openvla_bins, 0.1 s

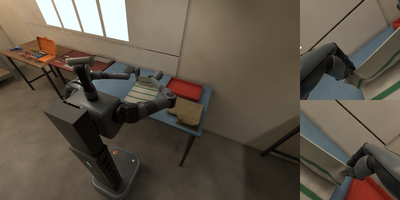R 87 -229 1404, 5 45 89, 18 -88 44, 0, tips 13 37 124, 24 51 125, 6 51 126, -13 47 121. L -125 -276 1450, 14 47 87, -42 83 -38, 0, tips 12 -39 123, 23 -45 123, 6 -51 127, -13 -48 121. Base. Camera 965, 1 -71 -70

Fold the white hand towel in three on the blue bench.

126 135 128 131 128 128 0 128 128 128 128 128 128 128 128 128 128 128 128 126 135 128 131 128 127 0 128 128 128 128 128 128 128 128 128 128 128 128 128 128 128
